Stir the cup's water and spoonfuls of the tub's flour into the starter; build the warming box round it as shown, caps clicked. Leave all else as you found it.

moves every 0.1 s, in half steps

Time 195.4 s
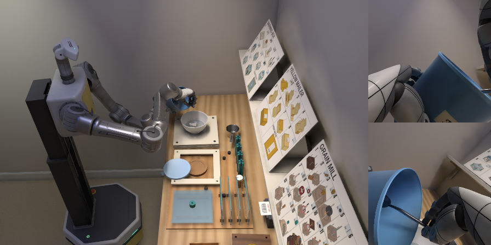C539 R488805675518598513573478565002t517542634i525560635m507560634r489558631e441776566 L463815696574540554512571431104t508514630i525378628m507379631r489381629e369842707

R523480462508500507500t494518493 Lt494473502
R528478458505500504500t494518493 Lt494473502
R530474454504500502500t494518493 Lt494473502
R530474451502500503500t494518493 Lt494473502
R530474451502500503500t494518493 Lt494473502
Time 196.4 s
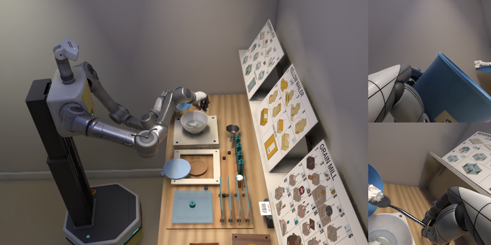C539 R505794651512597520574478563002t517542634i525560635m507560634r489558631e438766547 L463815696574540554512571431104t508514630i525378628m507379631r489381629e369842707

R504494492t494518493 Lt494473502
Rt494518493 Lt494473502
Rt494518493 Lt494473502
R496498501t494518493 Lt494473502
Rt494518493 Lt494473502
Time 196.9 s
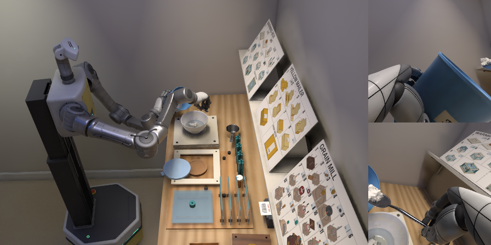C539 R506793649512597520574478563002t517542634i525560635m507560634r489558631e438765546 L463815696574540554512571431104t508514630i525378628m507379631r489381629e369842707

Rt494518493 Lt494473502
R496498501t494518493 Lt494473502
Rt494518493 Lt494473502
Rt494518493 Lt494473502
Rt494518493 Lt494473502
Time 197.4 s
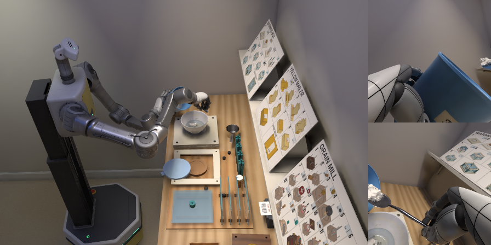C539 R506793648512597520574478563002t517542634i525560635m507560634r489558631e438766546 L463815696574540554512571431104t508514630i525378628m507379631r489381629e369842707

Rt494518493 Lt494473502
R504504492496500498500t494518493 Lt494473502
R516518475489500493500t494518493 Lt494473502
R523526464486500488500t494518493r500497499 Lt494473502
R525528463485500487500t494518493 Lt494473502
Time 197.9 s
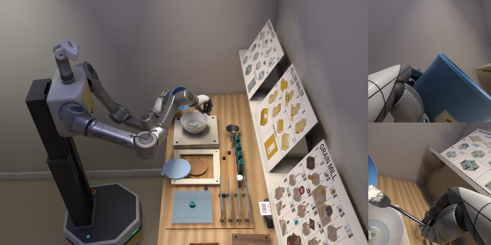C539 R510797644517598514573478565002t517542634i525560635m507560634r489558631e437766545 L463815696574540554512571431104t508514630i525378628m507379631r489381629e369842707

R516526475481500485500t494518493 Lt494473502
R502520493477500480500t494518492 Lt494473502
R492512509473500478500t494518492 Lt494473502
R488508514470502478500t494518493 Lt494473502
R486502518468502479500t494518493 Lt494473502
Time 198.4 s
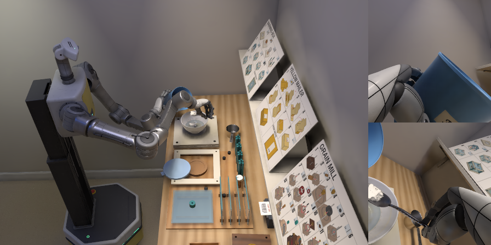C539 R512802641534594491570481569002t517542634i525560635m507560634r489558631e438768548 L463815696574540554512571431104t508514630i525378628m507379631r489381629e369842707

R485494519466506483500t494518493 Lt494473502
R483488521466508486500t494518493 Lt494473502
R482486522465508487500t494518493e521468560 Lt494473502
R482484522463510488500t494518493 Lt494473502
R481482525465510487500t494518493 Lt494473502
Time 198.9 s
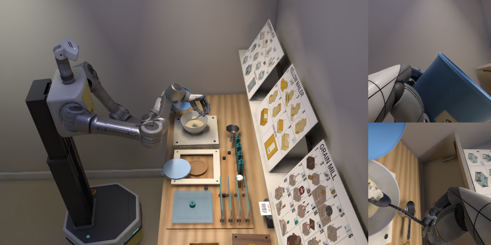C539 R509800644545580460572494569002t517542634i525560635m507560633r489557631e443762562 L463815696574540554512571431104t508514630i525378628m507379631r489381629e369842707

R478484527466512489500t494518493 Lt494473502
R476484528466514489500t494518493 Lt494473502
R476484528469512489500t494518493 Lt494473502
R480486526474512490500t494518493 Lt494473502
R483490521478510492500t494518493 Lt494473502
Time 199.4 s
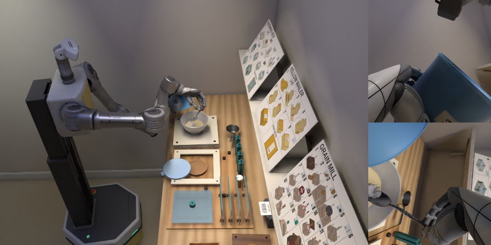C539 R504796650546561436579504561002t517542634i525560635m507560633r489557631e445757582 L463815696574540554512571431104t508514630i525378628m507379631r489381629e369842707

R487494513485506494500t494518493 Lt494473502
R492494506492504496500t494518493 Lt494473502
Rt494518493 Lt494473502
R498496497501498502500t494518493m499498499 Lt494473502
R501494492507494502500t494518493 Lt494473502
